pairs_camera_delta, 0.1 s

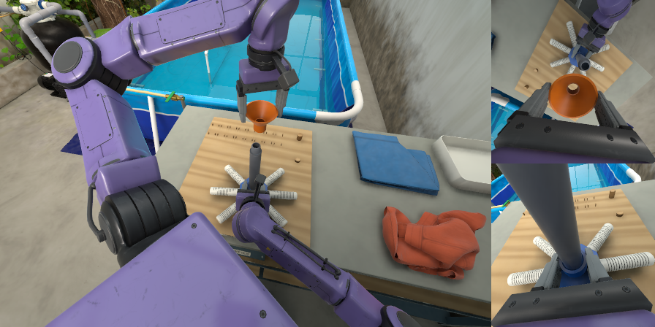R 27 77 674, 6 -34 94, 100 6 -4, 46. L 37 -124 486, 0 61 80, -97 18 -14, 81. Base. Head 47 53. Camera 678, 0 -61 -80

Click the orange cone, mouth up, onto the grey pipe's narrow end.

R: position x=+0 y=+0 z=+0 rotation rx=-0.1 ry=+0.1 rz=-0.1 grip=-10 | L: position x=-6 y=+23 z=-15 rotation rx=+0.1 ry=+0.1 rz=+0.0 grip=-9 | base forward=+0 left=+0 turn_left=+0.0 | head pan=-0.1 tilt=-0.1
